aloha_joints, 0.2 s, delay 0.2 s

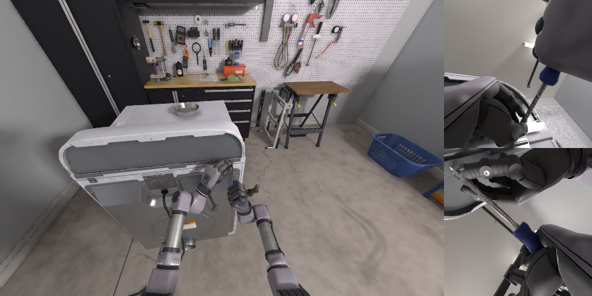R joints 35 -6 48 162 -98 85, 562 -86 958, -2 -41 91, -3 91 41, 13, tips 6 9 122, 21 38 63, 5 36 63, -11 35 63, -26 32 55. L joints 34 -8 68 121 -44 -110, 696 -32 903, 70 -71 -4, -3 3 -100, 6, tips 16 -38 124, 22 -62 125, 5 -55 125, -11 -37 59, -27 -36 54. Torso joints 262. Base. Head 0 40. Camera 243 1 1385, 76 0 -64, 0 -100 0
[0.592, -0.137, 1.194, 2.114, -0.776, -1.913, 0.06, 0.016, -0.038, 0.124, 0.022, -0.062, 0.125, 0.005, -0.055, 0.125, -0.011, -0.037, 0.059, -0.027, -0.036, 0.054, 0.612, -0.101, 0.831, 2.826, -1.709, 1.484, 0.14, 0.006, 0.009, 0.122, 0.021, 0.038, 0.063, 0.005, 0.036, 0.063, -0.011, 0.035, 0.063, -0.026, 0.032, 0.055, 0.262, 0.000, 0.000, 0.000, 0.001, 0.698]

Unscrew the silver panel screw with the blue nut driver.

[0.609, -0.138, 1.166, 2.128, -0.782, -1.930, 0.04, 0.017, -0.040, 0.123, 0.022, -0.062, 0.125, 0.005, -0.057, 0.126, -0.011, -0.036, 0.060, -0.027, -0.035, 0.055, 0.698, -0.095, 0.706, 2.853, -1.811, 1.381, 0.22, 0.006, 0.008, 0.122, 0.022, 0.045, 0.066, 0.005, 0.044, 0.067, -0.011, 0.037, 0.057, -0.027, 0.038, 0.057, 0.263, 0.000, 0.000, 0.000, 0.001, 0.699]
